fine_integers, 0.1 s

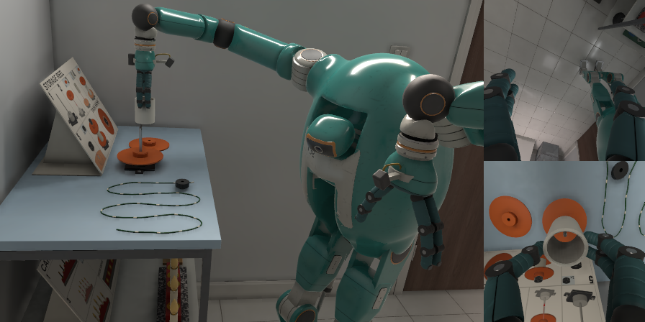R 447 -463 210, 0 1 -100, 41 91 0, 49, tips 0 -33 145, 12 33 146, -12 33 146. L 315 364 185, 0 0 -100, 0 -100 0, 126, tips 0 75 145, 12 -74 147, -12 -74 147. Base. Camera 897 756 554, -52 -77 -37, -85 52 9
44666,-46328,21032,-6573,-30692,-79,4856,0,-3256,14490,1152,3320,14634,-1152,3300,14635,31524,36410,18519,-31413,0,16,12610,0,7515,14544,1152,-7409,14652,-1151,-7409,14652,0,0,0

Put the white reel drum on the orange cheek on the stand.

45602,-46995,16932,-6592,-30748,26,3378,0,-520,13572,1151,1016,14037,-1151,998,14038,31493,36399,18554,-31415,1,1,12610,0,7516,14543,1151,-7410,14652,-1152,-7410,14652,10,-10,0
